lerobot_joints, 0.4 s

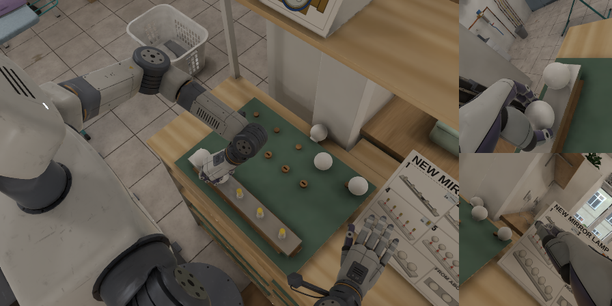R joints 21 85 -72 121 -50 -33 123, 443 -340 134, 46 10 -88, 86 19 47, 30, tips 55 104 75, 27 143 97, 4 153 102, -17 145 97, -40 123 85. L joints 65 18 -101 92 89 -102 -140, 367 89 75, 0 0 -100, 79 -62 0, 43, tips 22 -16 124, 22 -77 125, 4 -72 124, -10 -43 56, -22 -42 51. Torso joints 871. Base. Camera 135 -373 1022, 27 45 -85, 74 -67 -12
{"right_j1.pos": 20.6, "right_j2.pos": 84.9, "right_j3.pos": -72.0, "right_j4.pos": 120.7, "right_j5.pos": -50.4, "right_j6.pos": -33.3, "right_j7.pos": 122.9, "right_grip.pos": 31, "right_thumb_x.pos": 55.3, "right_thumb_y.pos": 103.7, "right_thumb_z.pos": 74.7, "right_index_x.pos": 26.7, "right_index_y.pos": 143.3, "right_index_z.pos": 97.1, "right_middle_x.pos": 4.0, "right_middle_y.pos": 153.2, "right_middle_z.pos": 102.0, "right_ring_x.pos": -17.4, "right_ring_y.pos": 144.9, "right_ring_z.pos": 97.3, "right_little_x.pos": -39.7, "right_little_y.pos": 123.4, "right_little_z.pos": 84.7, "left_j1.pos": 64.9, "left_j2.pos": 17.9, "left_j3.pos": -100.6, "left_j4.pos": 91.6, "left_j5.pos": 88.7, "left_j6.pos": -101.8, "left_j7.pos": -139.7, "left_grip.pos": 45, "left_thumb_x.pos": 22.1, "left_thumb_y.pos": -16.0, "left_thumb_z.pos": 124.4, "left_index_x.pos": 21.7, "left_index_y.pos": -76.5, "left_index_z.pos": 125.2, "left_middle_x.pos": 3.7, "left_middle_y.pos": -72.4, "left_middle_z.pos": 124.4, "left_ring_x.pos": -9.7, "left_ring_y.pos": -43.0, "left_ring_z.pos": 56.1, "left_little_x.pos": -21.5, "left_little_y.pos": -41.7, "left_little_z.pos": 51.3, "t1.pos": 871.4, "forward.pos": 0.0, "left.pos": 0.0, "turn_left.pos": 0.0}

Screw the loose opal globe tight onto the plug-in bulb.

{"right_j1.pos": 20.7, "right_j2.pos": 84.7, "right_j3.pos": -72.0, "right_j4.pos": 120.8, "right_j5.pos": -50.1, "right_j6.pos": -33.4, "right_j7.pos": 122.4, "right_grip.pos": 31, "right_thumb_x.pos": 55.2, "right_thumb_y.pos": 103.9, "right_thumb_z.pos": 74.9, "right_index_x.pos": 26.8, "right_index_y.pos": 142.5, "right_index_z.pos": 97.9, "right_middle_x.pos": 3.9, "right_middle_y.pos": 153.3, "right_middle_z.pos": 101.9, "right_ring_x.pos": -17.2, "right_ring_y.pos": 144.7, "right_ring_z.pos": 97.5, "right_little_x.pos": -39.7, "right_little_y.pos": 123.4, "right_little_z.pos": 84.7, "left_j1.pos": 65.0, "left_j2.pos": 17.8, "left_j3.pos": -100.9, "left_j4.pos": 91.5, "left_j5.pos": 88.5, "left_j6.pos": -101.9, "left_j7.pos": -140.6, "left_grip.pos": 30, "left_thumb_x.pos": 8.6, "left_thumb_y.pos": -52.0, "left_thumb_z.pos": 113.0, "left_index_x.pos": 22.7, "left_index_y.pos": -57.6, "left_index_z.pos": 121.2, "left_middle_x.pos": 5.6, "left_middle_y.pos": -59.2, "left_middle_z.pos": 120.0, "left_ring_x.pos": -9.9, "left_ring_y.pos": -42.8, "left_ring_z.pos": 55.8, "left_little_x.pos": -21.8, "left_little_y.pos": -41.6, "left_little_z.pos": 51.6, "t1.pos": 872.0, "forward.pos": 0.0, "left.pos": 0.1, "turn_left.pos": 0.0}
